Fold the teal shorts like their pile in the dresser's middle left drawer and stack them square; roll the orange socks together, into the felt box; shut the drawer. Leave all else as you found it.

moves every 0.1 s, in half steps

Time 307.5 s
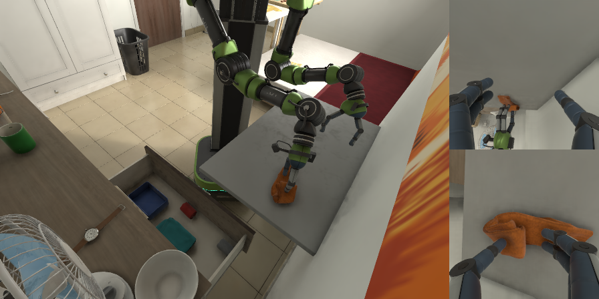C547 R566648358496599487528513595058t500462646i512537647m488536647e516597447 L623641409464581453578499438100t500559645i512442646m488442647e575624508

hold
hold
hold
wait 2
R500502509508500497500
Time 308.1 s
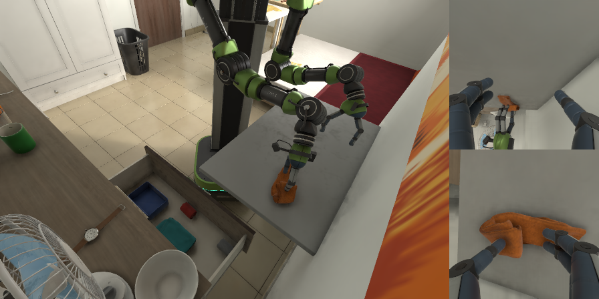C547 R566648359497599490528510595060t500461645i512538647m488538646e516597447 L623641409464581453578499438100t500559645i512442646m488442647e575624508

R505506518516502494500
R509506526518502495500
R512502533
R512500538
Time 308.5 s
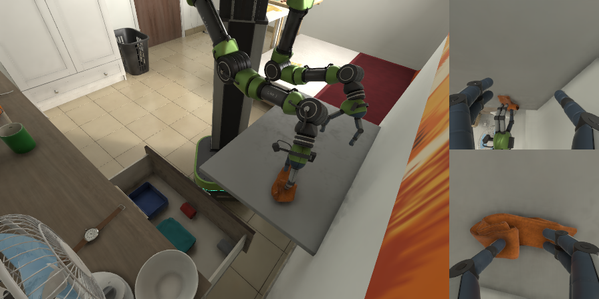C547 R567649362499600498529502596060t500461645i512538647m488538646e516596446 L623641409464581453578499438100t500559645i512442646m488442647e575624508

R513498541503502499500
R510500542
R511500540503502499500
R507500529
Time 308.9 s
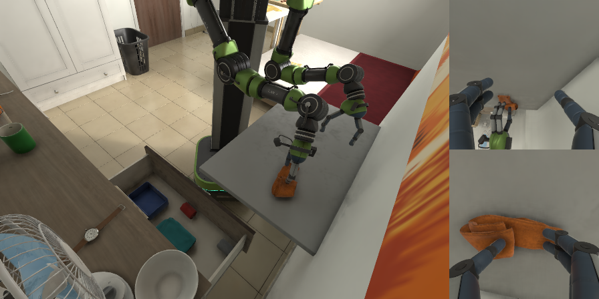C547 R569649369500600499530501595060t500461645i512538647m488538646e516598450 L623640409464581453578499438100t500559645i512442646m488442647e575624508

hold
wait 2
R499498502
hold
hold
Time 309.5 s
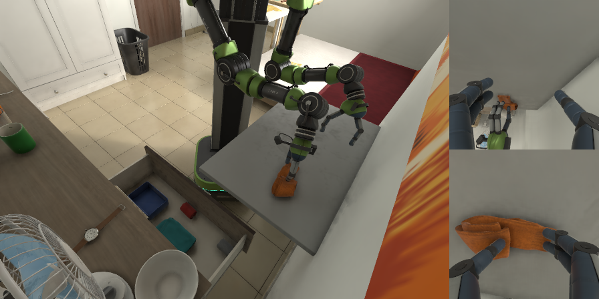C547 R570649370500600500530500595060t500461645i512538647m488538646e516599450 L623641409464581453578499438100t500559645i512442646m488442647e575624508

R498488499t500496500i500504500m500504500
R499476497503500499500t500488500i500512500m500512500
R498468495505500498500
R495466491508500497500
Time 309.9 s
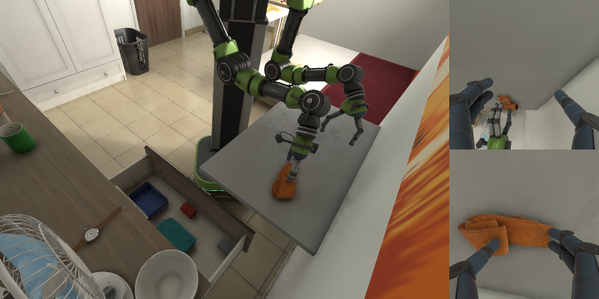C547 R570646370500600502530498595080t500451645i512548647m488548647e517598449 L623640409464581453578499438100t500559645i512442646m488442647e575624508

R487466466508500497500
R476468439508502497500
R468480423508500497500i500501500
R466496422
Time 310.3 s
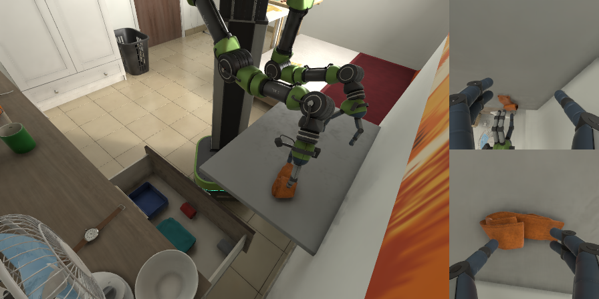C547 R567642360502600506530493595083t500449645i512549647m488549646e517592442 L623641409464581453578499438100t500559645i512442646m488442647e575624508

R473518442
R482534466
R491546485
R497548497
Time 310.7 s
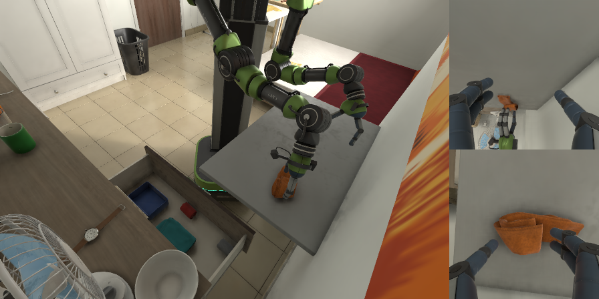C547 R564648354502600507530492595083t500449645i512550647m488549646e517587437 L623640409464581453578499438100t500559645i512442646m488442647e575624508

R497534501
hold
hold
hold
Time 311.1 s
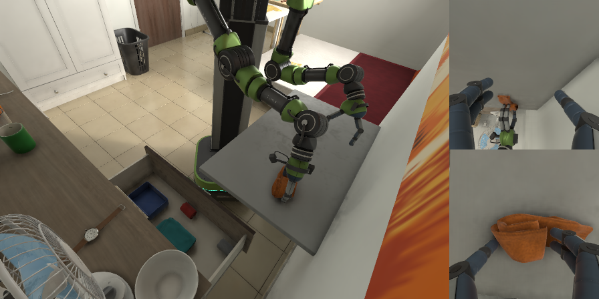C547 R564651354502600507530493595083t500449645i512550647m488549646e517587437 L623641409464581453578499438100t500559645i512442646m488442647e575624508

hold
Ri500492500m500492500
hold
Ri500492500m500492500
Ri500493500m500493500
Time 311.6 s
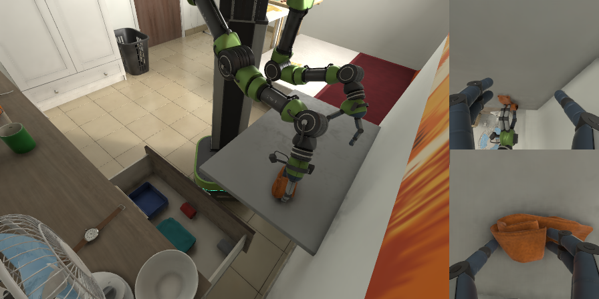C547 R564651354502600507530493595076t500449645i512543647m488542646e517587437 L623641409464581453578499438100t500559645i512442646m488442647e575624508

Ri500493500m500494500
Ri500494500m500494500
Ri500494500m500495500
Ri500494500m500495500
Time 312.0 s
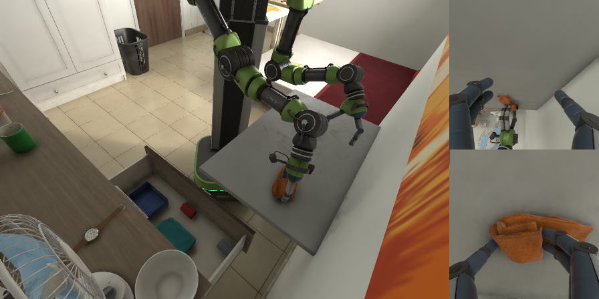C547 R564651354502600507530493595070t500449645i512536647m488536646e517587437 L623640409464581453578499438100t500559645i512442646m488442647e575624508

Ri500495500m500495500
Ri500495500m500495500
Ri500495500m500495500
Ri500495500m500495500
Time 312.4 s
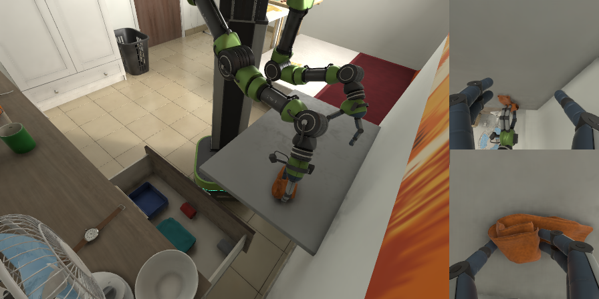C547 R564651354502600507530493595065t500449645i512531647m488531647e517587437 L623641409464581453578499438100t500559645i512442646m488442647e575624508

Ri500495500m500495500
Ri500495500m500495500
Ri500495500m500495500
Ri500495500m500495500
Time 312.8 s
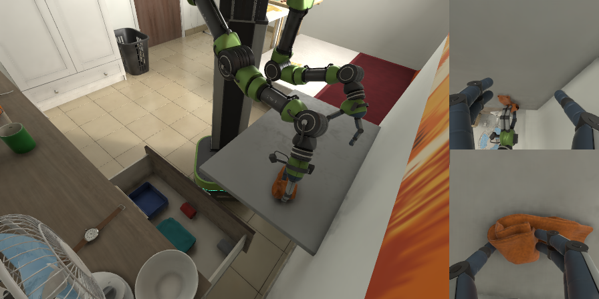C547 R564651354502600507530493595058t500449645i512524647m488525647e517587437 L623641409464581453578499438100t500559645i512442646m488442647e575624508

Ri500494500m500495500
Ri500494499m500495500
Ri500494499m500495499
Ri500494499m500494499
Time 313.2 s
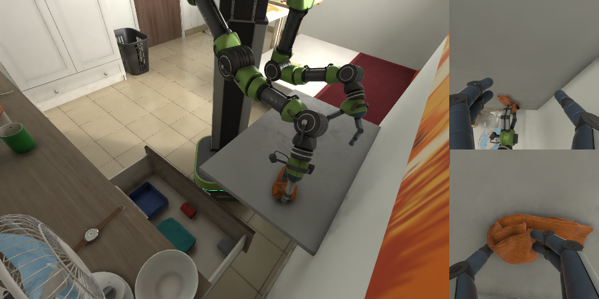C547 R564651354502600507530493595052t500449645i512518646m488519646e517587437 L623641409464581453578499438100t500559645i512442646m488442647e575624508

Ri500494499m500494499
Ri500494499m500495499
Ri500494499m500495499
Ri500494499m500495499
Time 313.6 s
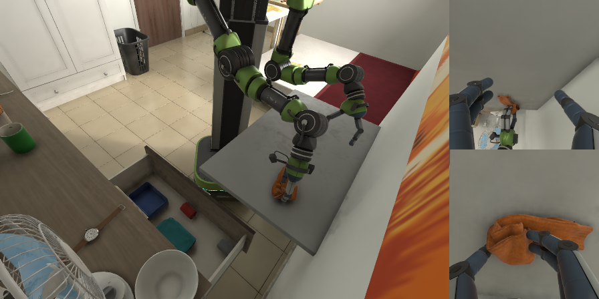C547 R564651354502600507530493595046t500449645i512511645m488513645e517587437 L623641409464581453578499438100t500559645i512442646m488442647e575624508

Ri500494498m500495499
Ri500494498m500495499
Ri500495498m500495499
Rm500495499
